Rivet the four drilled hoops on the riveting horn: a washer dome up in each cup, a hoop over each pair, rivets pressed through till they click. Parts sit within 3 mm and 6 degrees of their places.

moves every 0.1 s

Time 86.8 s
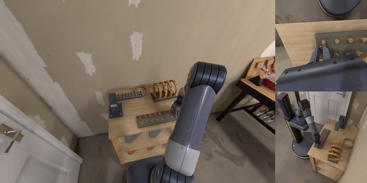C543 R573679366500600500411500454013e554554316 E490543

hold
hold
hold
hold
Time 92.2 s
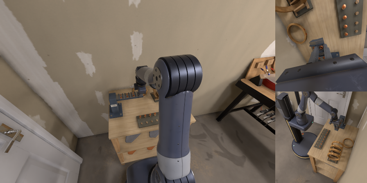C543 R500641383495598521522521405023e522540299 E490543

hold
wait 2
R501494498500500500510
R501487497
R504477497500504500500
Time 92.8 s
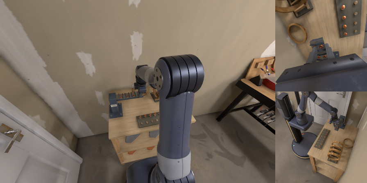C543 R501639382495598521522521405030e523539298 E490543

R507473498499508500500
R510474502498512500500
R513479506498516499500
R515484509497517500500
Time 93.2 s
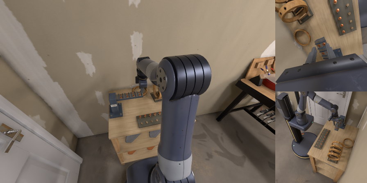C543 R504628383499598519505519402033e524538295 E490543

R516487510497518500500
R517490512497518500500
R518491513498518501500
R518493514498518501500
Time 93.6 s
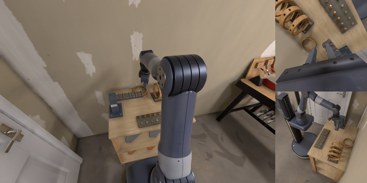C543 R512623389503599514478515404033e525540300 E490543

R517495514498517501500
R518497514498517501500
R518498514498518501500
R518499515498518501500
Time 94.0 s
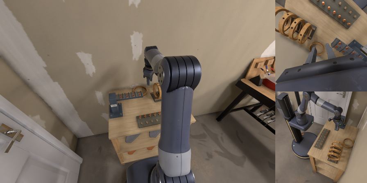C543 R519621396505599510452511413033e526544307 E490543

R517501515498517502500
R517502515498517502500
R517502515498518502500
R518503515498518502500
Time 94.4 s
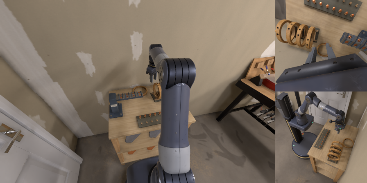C543 R526622403505600505430507429033e529550316 E490543

R517505514499517502500
R517507514499518502500
R516508514499518502500
R515509514499517502500
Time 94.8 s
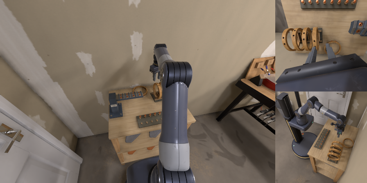C543 R533625409503600502415503448033e532557324 E490543

R515512513499516502500
R515519513500514502500
R513524511500510501500
R507521506500505501500
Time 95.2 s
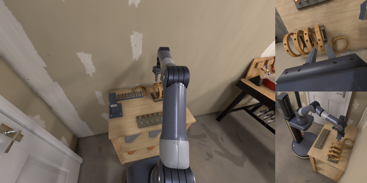C543 R539634416500600500405500469033e535565331 E490543

R503515502
R501508499
hold
hold
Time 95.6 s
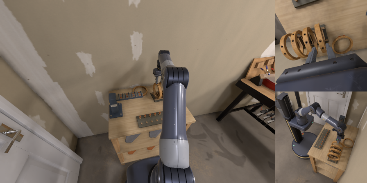C543 R540638417500600500404500471033e536566332 E490543

hold
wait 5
R500503499
R499507499
R499510498
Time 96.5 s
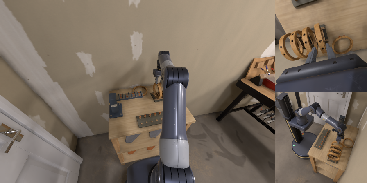C543 R540639417500600500404500471033e536567333 E490543

R499511498499499499500
R500509499
R500506499500500500500
hold
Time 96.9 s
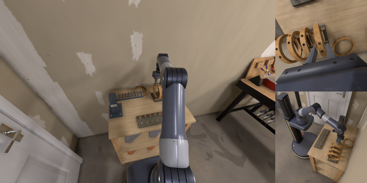C543 R539644416500600499405500470033e536568333 E490543

hold
hold
R500499499500500500466
hold
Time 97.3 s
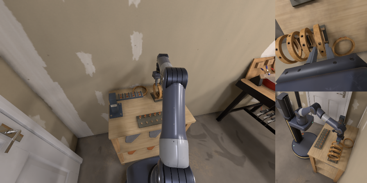C543 R539644416500600499405500470025e536568333 E490543

hold
hold
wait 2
R501493499
R500486499
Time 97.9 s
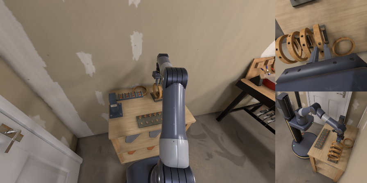C543 R539643416500600499405500470019e536567333 E490543

R500479498
R499476496
R495479486500501500500
R490485474500502500500
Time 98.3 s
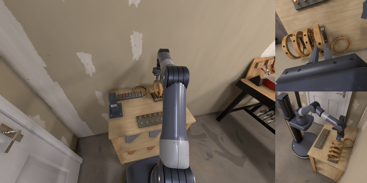C543 R538635414500600499404500471019e535563330 E490543

R482492464500502500500
R474498458500503500500
R467501460500504500500
R462502464500503500500
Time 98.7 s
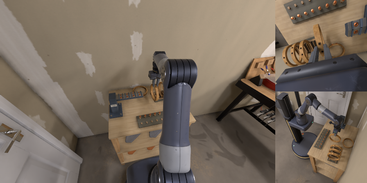C543 R530633399501600500403501474019e530550316 E490543

R458502474500502501500
R456500482
R457499487
R458499490
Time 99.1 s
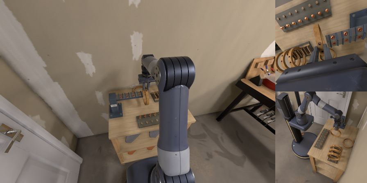C543 R509634388500600500403500477019e524545309 E490543

R458499491
R457499491
R458499490
R458499490
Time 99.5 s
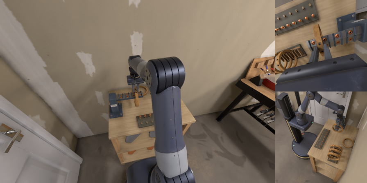C543 R490634384501600500403501477019e516546308 E490543

R459499491
R458499491
R461500491
R466500492
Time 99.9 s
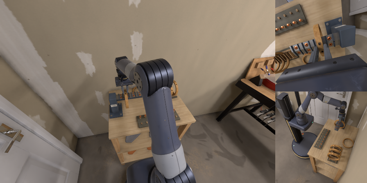C543 R472634380501600500403501477019e509548307 E490543

R477503494
R488506497
R497505498
R500501499
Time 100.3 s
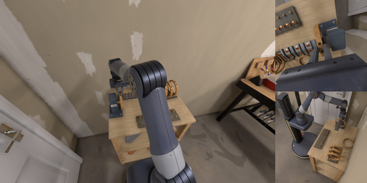C543 R465636378501600500403500477019e505549308 E490543

hold
hold
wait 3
R502502500
R502506500
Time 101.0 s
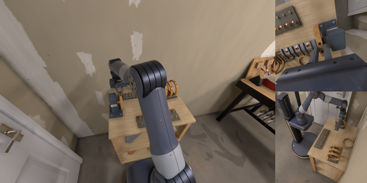C543 R465636378500600500403500477019e505549308 E490543

R502507500
R502505499
R501503499
hold
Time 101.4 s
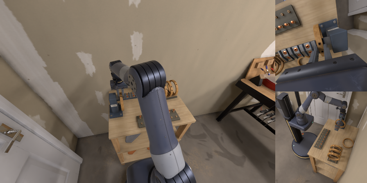C543 R466639378501600500403500477019e505550309 E490543

hold
R501500499500500500510
R501500499500500500508
hold
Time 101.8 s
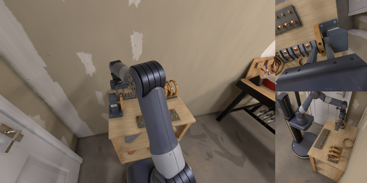C543 R466639378501600500403501477029e505550309 E490543

hold
hold
hold
hold
hold
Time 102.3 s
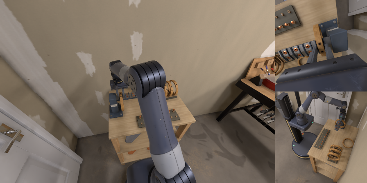C543 R466639378501600500403501477027e505550309 E490543

R501494499500500500507
R503486500
R512479502501500501500
R524476504503500501500
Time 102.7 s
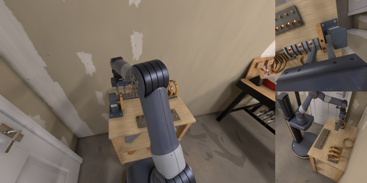C543 R468634379500600500403500477034e507548308 E490543

R538478506505499501500
R548484508508499502500
R552490510510499502500
R553493510510499502500
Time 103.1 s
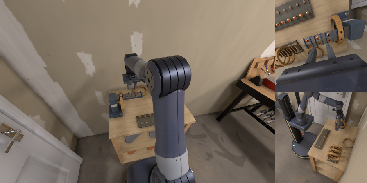C543 R489627384496599513403500475034e517542301 E490543

R554496510510499502500
R553498511510499502500
R553500511511499502500
R553502512511499502500
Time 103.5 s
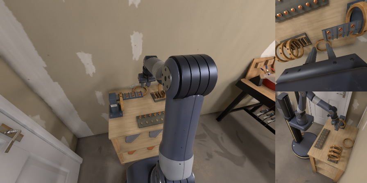C543 R512626389492596528404500473034e527538295 E490543

R553504512510499502500
R552505513510499502500
R552507513510499502500
R551508514510499502500
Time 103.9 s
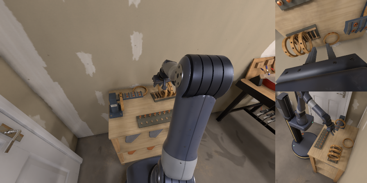C543 R535629396487590542404499472034e535538295 E490543

R550511516510499502500
R548515517509499502500
R539519518506500501500
R530521519503500500500
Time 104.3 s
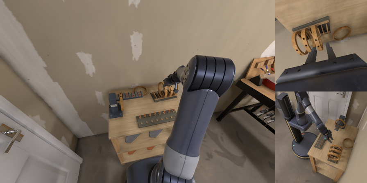C543 R554637404484584551404500471034e543542302 E490543

R516519515
R504514509501500500500
R498507504
hold
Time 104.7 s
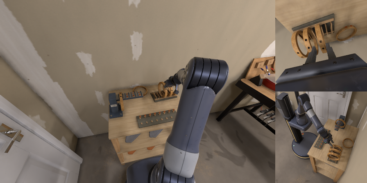C543 R556642408484584552404500471034e546546309 E490543

R500499499
hold
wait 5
R498502501
R497505503499500499500
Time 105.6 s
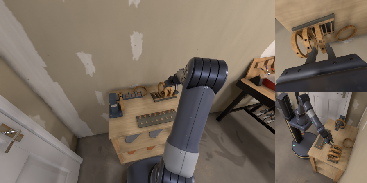C543 R556643409484584552404500471034e546546309 E490543

R497508505
R497509506499500500500
R498507505
R499505503
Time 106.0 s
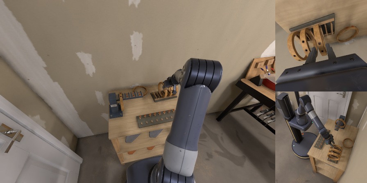C543 R554646411484585550404500471034e546549312 E490543

hold
hold
hold
hold
R500499499500500500466
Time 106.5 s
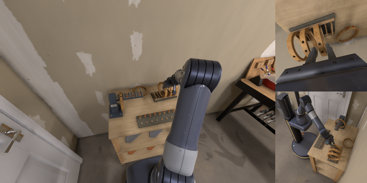C543 R554647411484585551404500471034e546549313 E490543

hold
hold
hold
hold
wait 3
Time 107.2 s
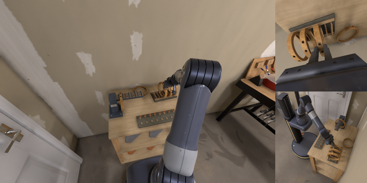C543 R554647411484585550404500471019e546549313 E490543

R500493499
R500485499
R499478499
R497474496499500500500
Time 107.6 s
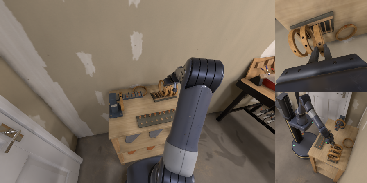C543 R554640411485585550404500471019e545547311 E490543

R491470489495501498500
R484469481490501497500
R475472476486502497500
R469478474484502496500
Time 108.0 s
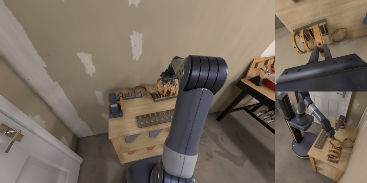C543 R546628403490593536404500473019e540542304 E490543

R464485475483502496500
R461493477482502496500
R458501481482502496500
R455508485482502497500
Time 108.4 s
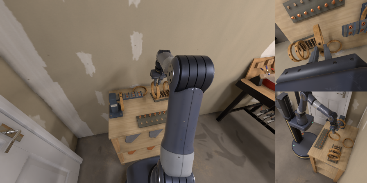C543 R529626393498599510403501476019e532542304 E490543

R455516488487502498500
R456519489492501499500
R457515489
R458510490
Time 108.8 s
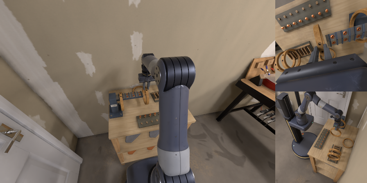C543 R509633388500600500403500477019e525546309 E490543

R457504490
R458501490
R458499490
R458499491
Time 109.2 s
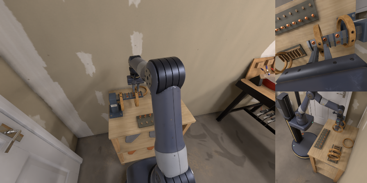C543 R490634384500600500403500477019e517546308 E490543

R460499491
R465500492
R476503494
R488507496
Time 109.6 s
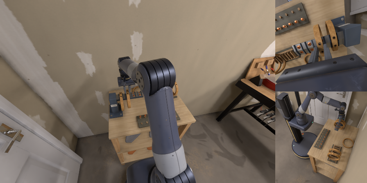C543 R477635381500600500403500477019e511547308 E490543

R496505498
hold
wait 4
R502502499
R503506499
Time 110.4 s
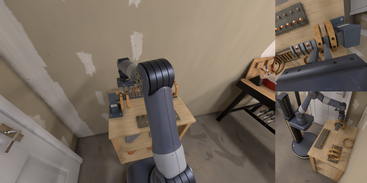C543 R477636381500600500403500477019e510547308 E490543

R502507499
R501505500
R501503500
hold
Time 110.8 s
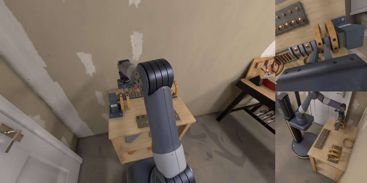C543 R477639381500600500403500477019e510548309 E490543

hold
R501501499500500500510
R501501499500500500508
hold
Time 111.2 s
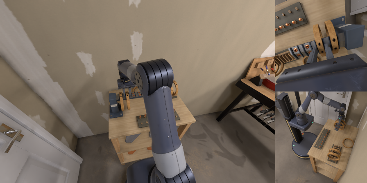C543 R477639381500600500403500477027e510548309 E490543

hold
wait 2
R502493500500500500507
R504486500
R513479501501500501500
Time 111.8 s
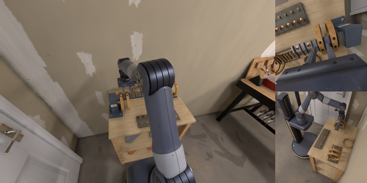C543 R478635381500600500403500477034e511547308 E490543

R525477503503499501500
R539480505507499501500
R549485507510499502500
R554491508511499502500
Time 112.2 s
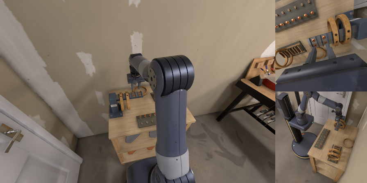C543 R496627384497599511403500476034e519542302 E490543

R554495509512499502500
R554498510512499503500
R554499510512499503500
R554501511512499502500
